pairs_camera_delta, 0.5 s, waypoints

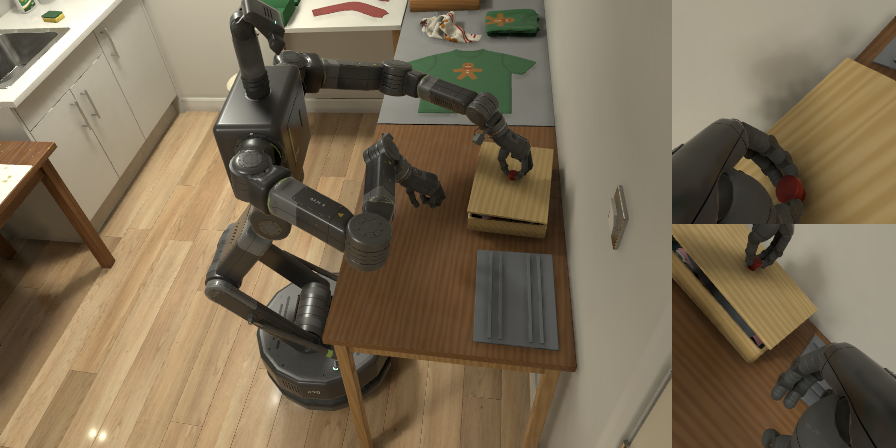R 243 -58 1515, 13 68 72, 99 -9 -10, 27, tips 15 26 124, 24 67 125, 6 68 125, -10 40 66, -21 39 60. L 516 -150 1617, 13 68 72, -89 -24 39, 17, tips 15 -32 124, 24 -64 125, 6 -64 125, -10 -42 56, -22 -42 51. Base. Camera 1232, -14 -68 -72

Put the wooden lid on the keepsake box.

R: position x=+0 y=+0 z=+0 rotation rx=-0.1 ry=+0.0 rz=+0.0 grip=+1 thumb thumb_x=+0 thumb_y=+0 thumb_z=+0 index index_x=+0 index_y=+1 index_z=+0 ring ring_x=+0 ring_y=+0 ring_z=+0 little little_x=+0 little_y=+0 little_z=+0 | L: position x=+2 y=+5 z=+10 rotation rx=-0.1 ry=-0.1 rz=-0.4 grip=-15 thumb thumb_x=+4 thumb_y=-37 thumb_z=-19 index index_x=-3 index_y=+21 index_z=-8 middle middle_x=-1 middle_y=+19 middle_z=-9 ring ring_x=+0 ring_y=+0 ring_z=+1 little little_x=+1 little_y=+1 little_z=+1 | base forward=+0 left=+0 turn_left=+0.0
